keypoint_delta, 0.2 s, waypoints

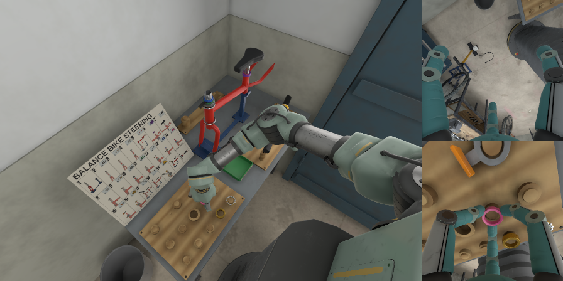R -54 863 297, 0 100 0, 99 0 -15, 28, tips 0 -22 145, 19 11 146, -20 10 145. L -306 304 -158, 0 100 0, 57 0 82, 142, tips 0 82 147, 71 -41 147, -71 -41 147. Base. Camera 897, -3 82 57, 100 3 0

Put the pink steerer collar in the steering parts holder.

R501507500514501497485501502t500514493i482490490m517488490 L500500500500500500500500500 B500500500
